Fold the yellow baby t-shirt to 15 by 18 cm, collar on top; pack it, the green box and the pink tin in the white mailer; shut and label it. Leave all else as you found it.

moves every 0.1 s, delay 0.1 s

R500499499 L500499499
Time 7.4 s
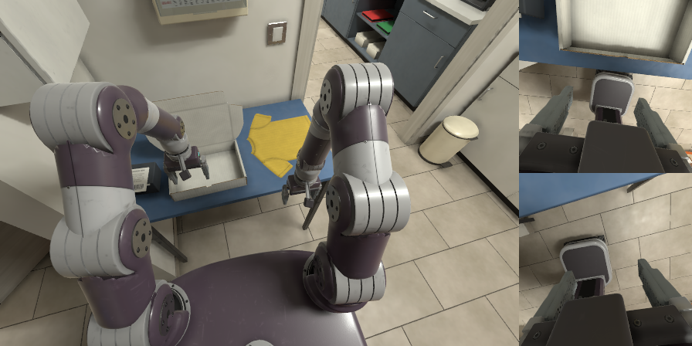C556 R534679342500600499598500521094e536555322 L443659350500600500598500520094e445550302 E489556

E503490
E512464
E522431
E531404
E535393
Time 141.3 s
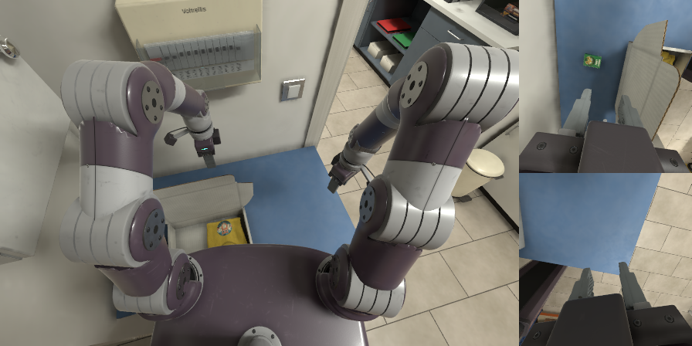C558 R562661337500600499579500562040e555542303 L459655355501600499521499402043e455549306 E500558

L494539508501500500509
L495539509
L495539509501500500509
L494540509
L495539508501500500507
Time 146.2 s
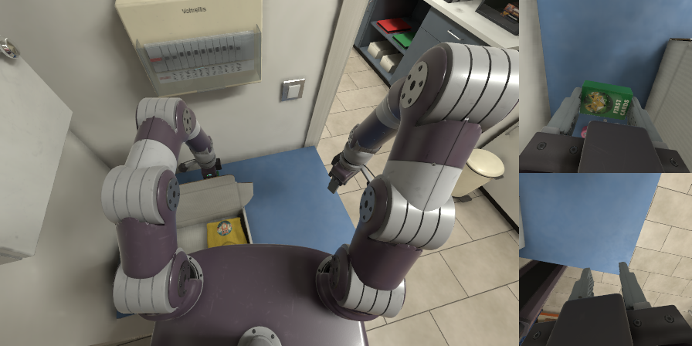C558 R562661336500600499579500562040e556542303 L452695363500600501520501402067e452577327 E500558

L497455491
L496455490
L496455489
L495456488
L494456487
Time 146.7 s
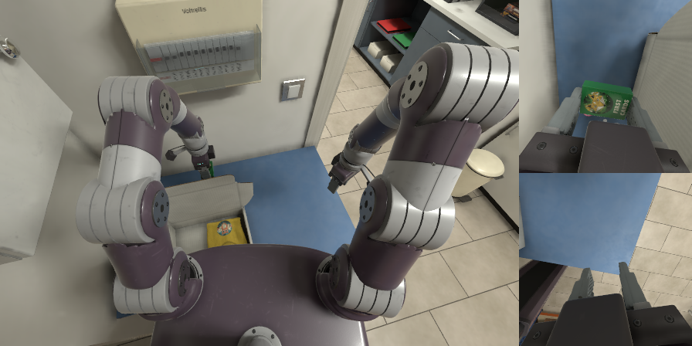C558 R562661337500600499579500562040e556542304 L450671359500600501519501402067e451558315 E500558

L494457485
L494458484
L492458481
L491459477
L490466473
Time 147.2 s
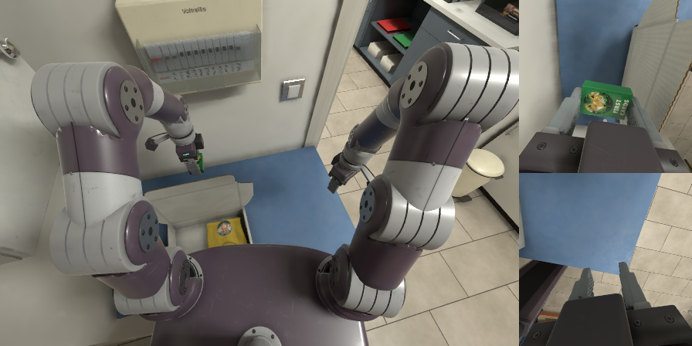C558 R562661337500600499579500562040e556542304 L447651351500600501519501402067e450546301 E500558

L489474468
L489482461
L490488456
Re500501500 L491496453499498500500e501487468
L492503452499496500500e501489472
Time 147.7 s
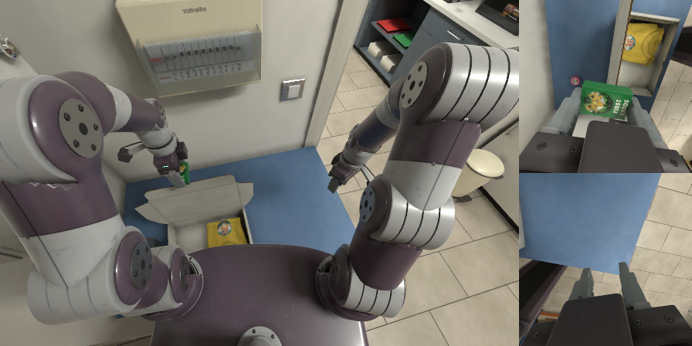C558 R562661337500600499579500562040e556542304 L441640332501600502520502402067e450537281 E500558

L494509456499495500500e502494477
L495515461499496501500e501498485
L495525468499498501500e497503500
L496535475499499500500e493508516
L497541484
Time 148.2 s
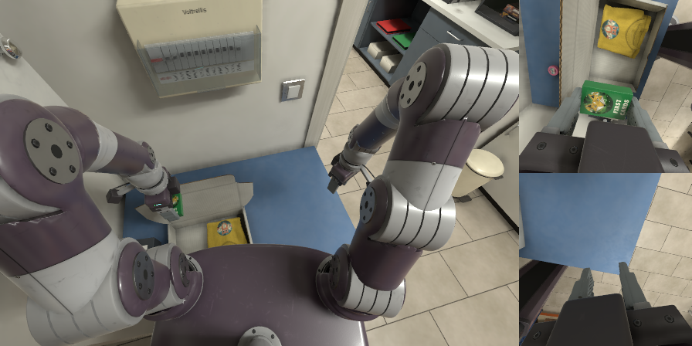C558 R562661337500600499579500562040e556542305 L438650311500600501526501403067e450534272 E500558

L497543491
L498544495
L499543497
Re500499500 L500543498e489535532
Re500500501 L499543499e494540515
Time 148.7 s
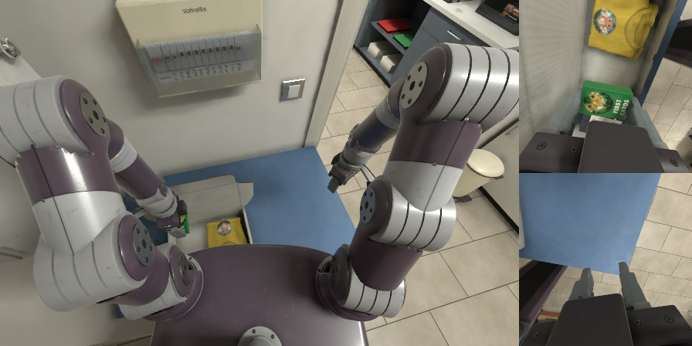C558 R562661337500600499579500562040e556542304 L438674307501600500526499404067e442546293 E500558

L499543499
L500543499
L500543499
L500541500
L500529500
